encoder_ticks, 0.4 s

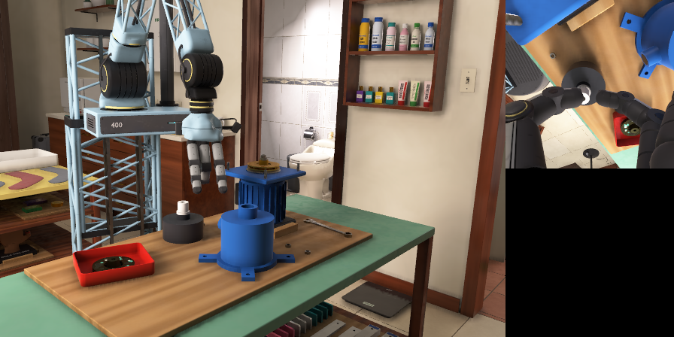R joints -2 31 2 118 -3 31 21, 631 37 962, 1 0 -100, 96 -26 1, 15, tips 0 -20 157, 30 122 160, 0 18 160, -30 124 157. Torso joints 565. Base. Camera 1687 -441 1240, -84 50 -21, 51 86 2
2026,2401,2073,3388,2019,2397,2291,15,0,-20,157,30,122,160,0,18,160,-30,124,157,565,0,0,2048

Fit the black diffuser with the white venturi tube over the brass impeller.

2071,2413,2075,3430,2008,2349,2237,15,0,-20,158,30,126,156,0,18,161,-30,124,157,565,0,0,2048
